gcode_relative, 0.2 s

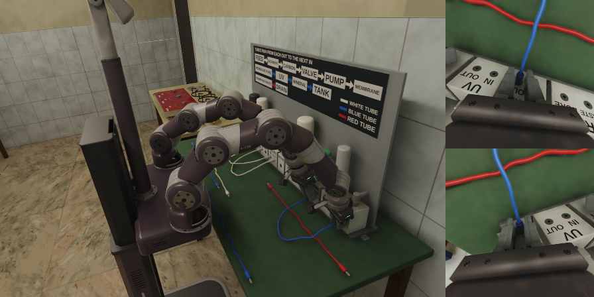R 552 -277 56, 29 20 -93, 0 98 21, 22. L 549 -118 58, 30 -19 -93, -1 98 -20, 23. Base. Camera -20 -866 759, 26 85 -46, 94 -33 -9

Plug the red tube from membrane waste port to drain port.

T1 G91 G1 X-1.8 Y-1.0 Z5.0 A-0.2 B-0.1 C-1.5 S27.8
T2 G91 G1 X-0.6 Y1.2 Z4.3 A0.3 B0.4 C1.2 S22.7
M100 (base) -0.4 0.0 0.0
